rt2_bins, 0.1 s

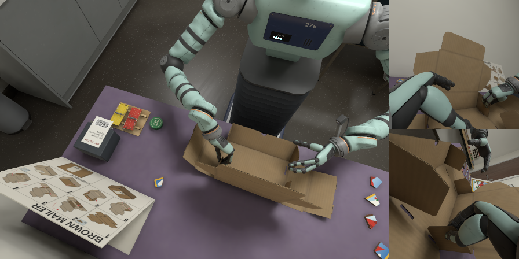R 535 -105 57, 42 -1 -91, 19 98 8, 0, tips 11 33 104, 17 43 104, 4 44 105. L 463 109 135, 7 -91 -41, -96 5 -26, 81, tips 13 10 103, 18 -87 105, 3 -90 105. Base. Camera 768 -76 850, -36 -19 -91, -34 94 -6

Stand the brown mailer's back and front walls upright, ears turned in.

0 128 128 128 128 128 128 255 128 128 128 128 129 129 128 127 127 125 133 128 109 136 140 1 128 128 128 128 128 128 128 128 128 128 128 128
